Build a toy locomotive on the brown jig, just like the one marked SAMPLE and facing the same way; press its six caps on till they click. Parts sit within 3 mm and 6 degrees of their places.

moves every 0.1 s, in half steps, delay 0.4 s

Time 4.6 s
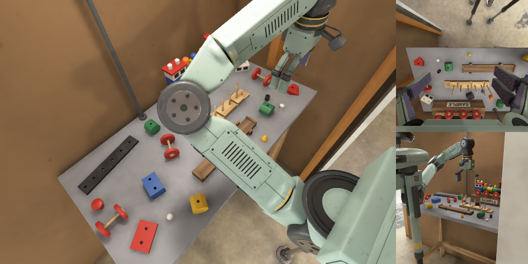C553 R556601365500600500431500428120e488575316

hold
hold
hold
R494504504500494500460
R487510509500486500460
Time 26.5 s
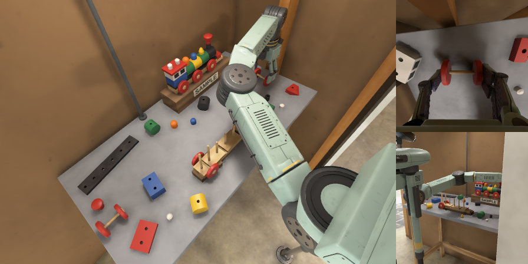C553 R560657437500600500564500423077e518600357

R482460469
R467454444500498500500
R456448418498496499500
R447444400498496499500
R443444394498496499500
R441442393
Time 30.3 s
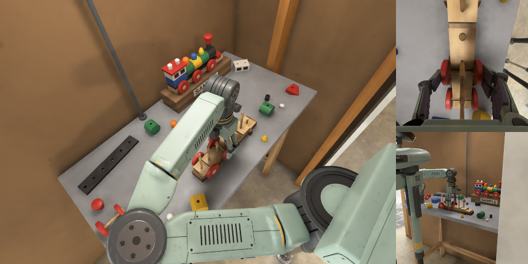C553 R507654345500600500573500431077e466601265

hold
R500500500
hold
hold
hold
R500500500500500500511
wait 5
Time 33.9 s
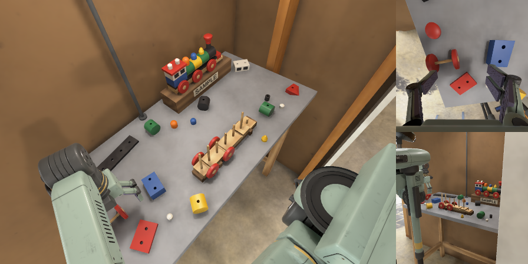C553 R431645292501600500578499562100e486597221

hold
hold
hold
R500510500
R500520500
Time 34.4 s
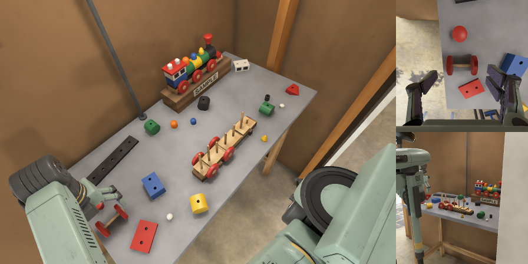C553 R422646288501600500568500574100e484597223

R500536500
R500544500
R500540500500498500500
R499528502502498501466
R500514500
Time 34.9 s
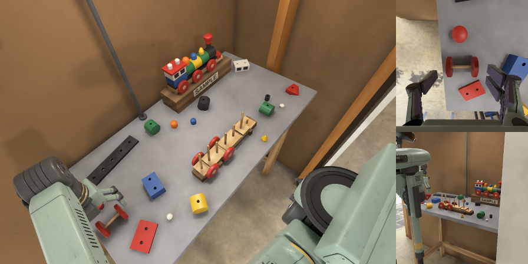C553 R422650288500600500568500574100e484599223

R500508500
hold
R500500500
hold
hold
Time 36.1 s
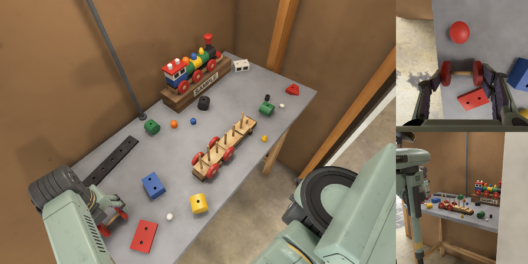C553 R422657288500600500567500574077e483602222

R567452551498530499500
R582446560500538500500
R590442567501540498500
R592440567501542498500
R592442567501542498500
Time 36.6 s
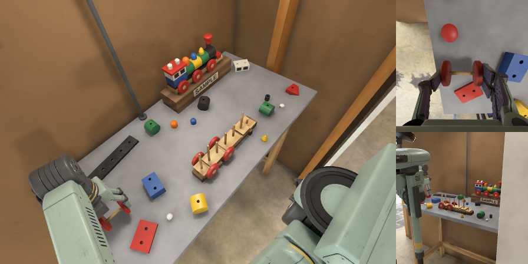C553 R427650292500600500573500569077e484598222

R593440570501542498500
R594440571499542497500
R594442571499542497500
R596446572501544498500
R600454574501546498500
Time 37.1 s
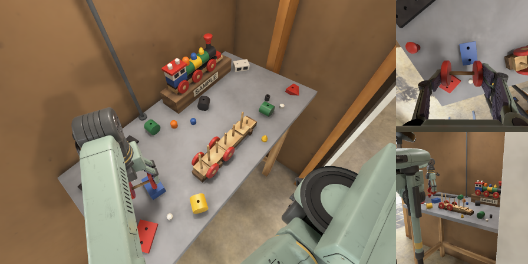C553 R450635308499600500593501538077e484590226

R602470577501546498500
R603486580501548498500
R605504581501548498500
R604516578501548498500
R602524577501546498500
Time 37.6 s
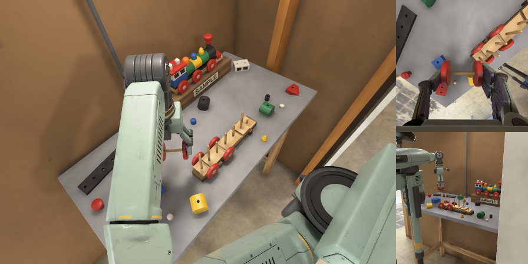C553 R475620327499600500600501499077e480582239

R601530576501546498500e467526617
R590536567501540498500e470538615
R576544558501534498500
R555562543501526498500
R542580532503520499500
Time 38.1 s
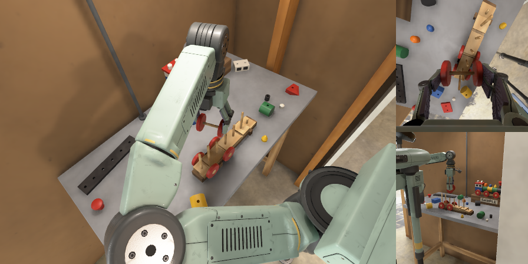C553 R506622349499600500589500454077e473580270

R524578519503510499500
R512560508501504498500
R505534503501502498500
R501512503
hold
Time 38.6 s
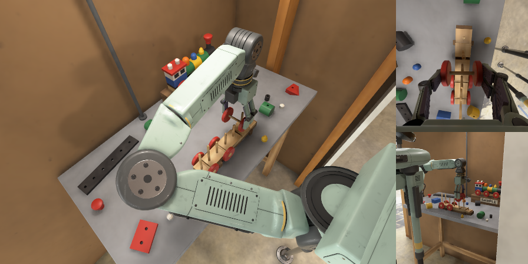C553 R522636360500600500574500433077e470586287

hold
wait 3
R500512500
R500524500
R499534497
R499538497
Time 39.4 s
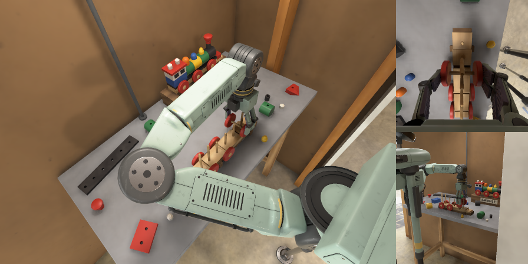C553 R523644361501600500573500432077e469589289

R500532500
R500522500
R500518500
R500516500
R500510500
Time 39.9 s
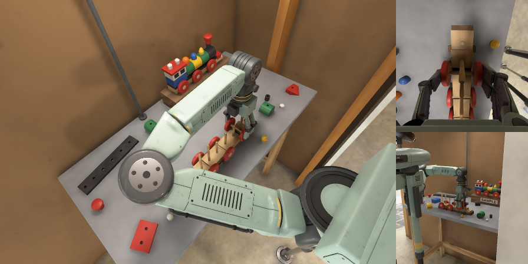C553 R523651361501600500573500432077e468592289

R500504500
hold
hold
R500502500500500500511
hold
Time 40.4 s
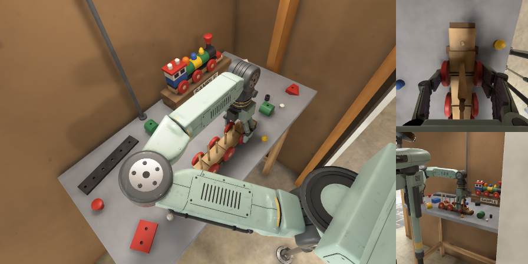C553 R523655361501600500573500432077e468594289

hold
hold
hold
hold
R500492500
R500480500
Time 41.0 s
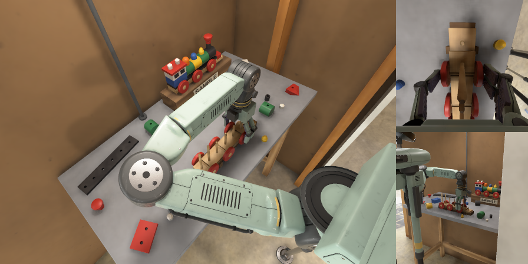C553 R523656361500600500573500432088e468594289

R503462504500502500484
R508444506500506500500
R521444517500516500500
R536464531499528502500
R556484550499542502500
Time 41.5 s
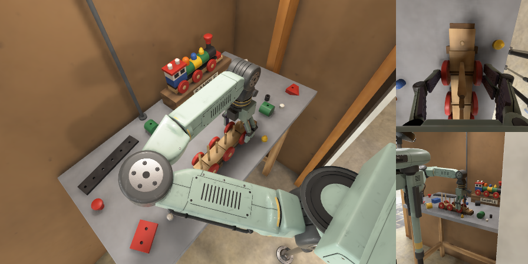C553 R523654361501600500573500432088e468593289

R574494568500556500500
R585502577500564500500
R590510580500568500500
R596512585502572501500
R596514585503574499500
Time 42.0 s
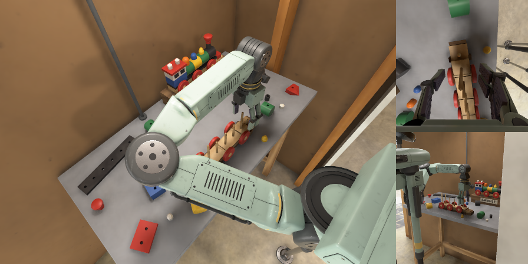C553 R531643368500600500558500418072e472589300

R596514585501574498500
R596514585501572498500
R594518584503572499500
R593522583503572499500
R585526577503566499500
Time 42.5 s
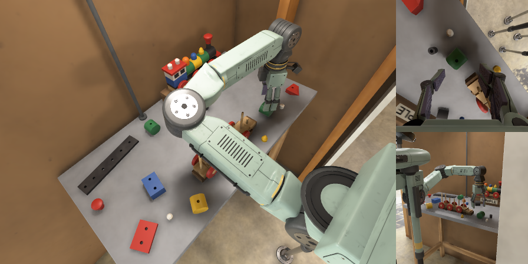C553 R557645391500600499492499400072e491594336

R575528566503556499500
R556522550503542499500
R541518538503532499500
R523510525503518499500
R510504512503508499500
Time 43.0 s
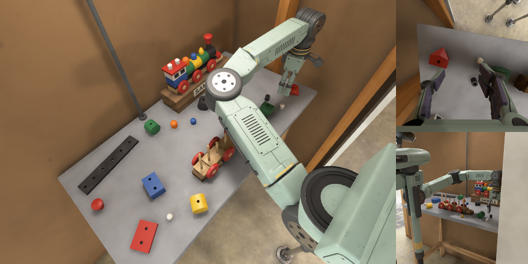C553 R580650410500600499438499422072e511600354

hold
hold
hold
hold
R499514502
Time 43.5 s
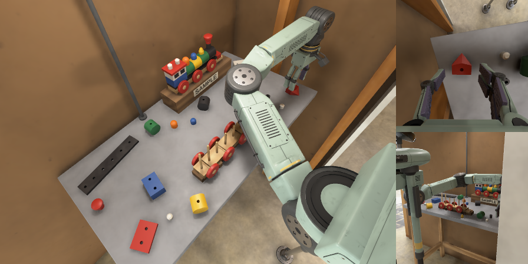C553 R590654419500600499420500440072e522603360

R499526502
R498534499
R498534499500500500466
R500524500
R502510501
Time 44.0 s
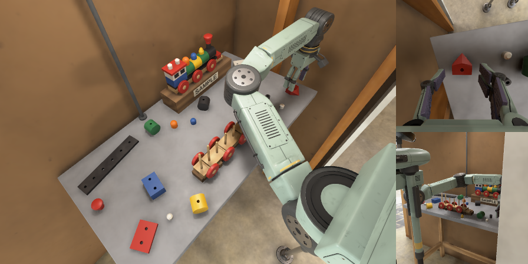C553 R590655419500600500420500440072e522603359

R500502500
hold
hold
hold
hold
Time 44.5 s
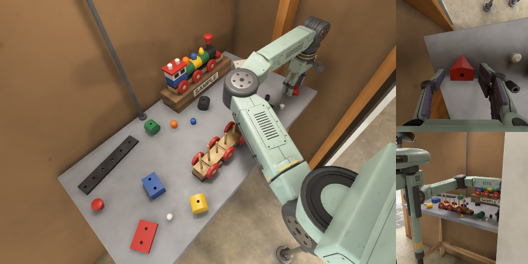C553 R590661419500600500420500440072e521606360

hold
hold
R500488500500498500500
R495474496500494500500
R485468486502486501500
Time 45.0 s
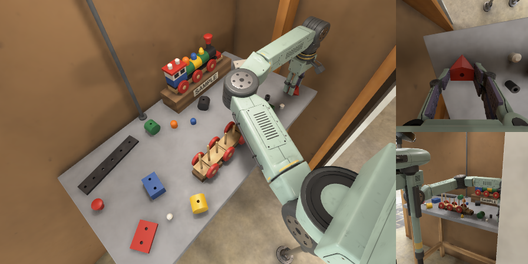C553 R589661419500600500420500440050e521606360

R470466474502474501500
R454464462500460500500
R440462450498446499500
R427460440498434499500
R420460432498428499500
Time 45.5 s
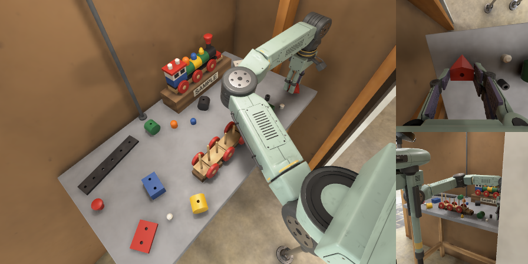C553 R586655416500600501427501431049e517603357

R417466428498426499500
R415476427498424499500
R415486427498424499500
R417490428498424499500
R417494428498424499500
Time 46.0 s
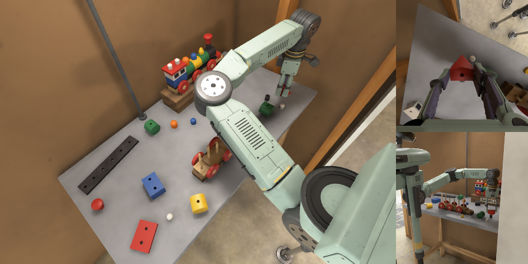C553 R569646402500600502472502404049e501596346

R418496431498426499500e445488404
R427500440498434499500
R438504449498444499500
R456506463498460499500
R472506475498474499500
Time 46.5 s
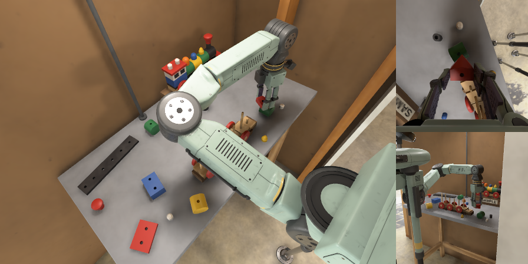C553 R547643383501600502540502408049e482589323

R486504487498486499500
R494502495
hold
hold
hold
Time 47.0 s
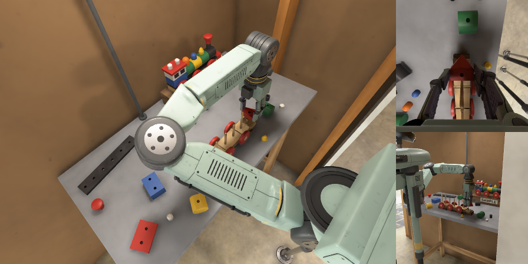C553 R534644373501600502572501431049e474588305

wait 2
R500510500
R499518502499500502500
R499522502
R500520500
R501522498
R500526500
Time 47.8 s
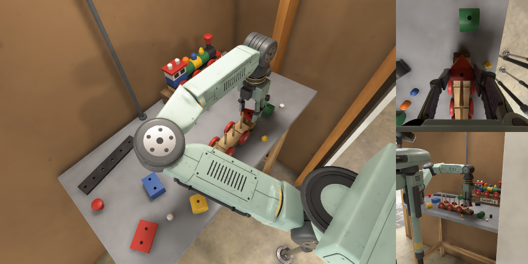C553 R534645373501600501573500431049e473588304

R499524502
R500520500
R500512500
R500506500
hold
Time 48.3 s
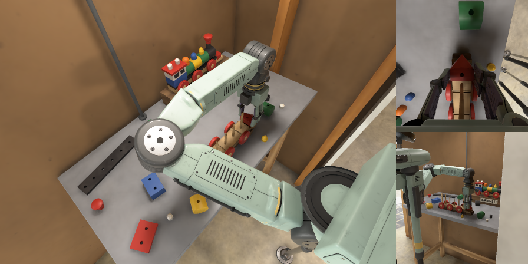C553 R534651373500600501573500431049e473591305

hold
R500500500
hold
hold
hold
R500500500500500500510
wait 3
R500496500
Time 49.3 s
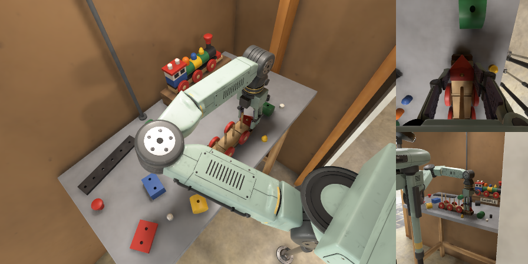C553 R534654373500600501573500431049e473592305

R500484500
R500464500
R500434500
R500410500
R498406499
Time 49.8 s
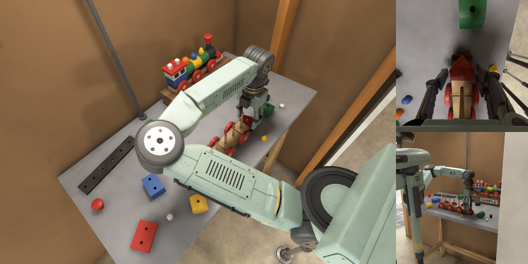C553 R534653373500600501573500431060e473592305

R487414498500500500512
R466438492
R440464486500498500500
R411486481498496499500
R389500477497496501500
